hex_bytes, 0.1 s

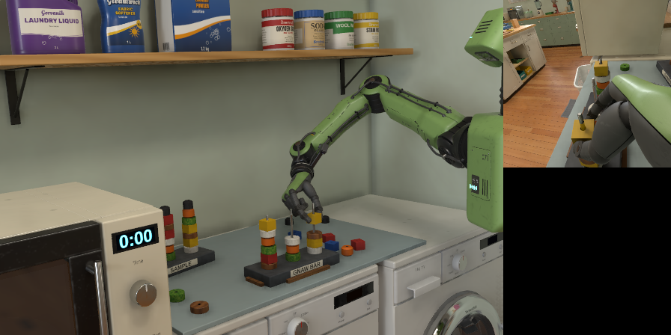R 139 373 1393, 40 75 -52, -80 0 -61, 15, tips 15 25 124, 16 64 125, 7 45 63, -10 43 56. Base. Camera 508, -1 17 99, 100 5 0

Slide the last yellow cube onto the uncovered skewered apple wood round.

7CE8008377DF7FF823FE7800800800800800800800800800800800800800800800
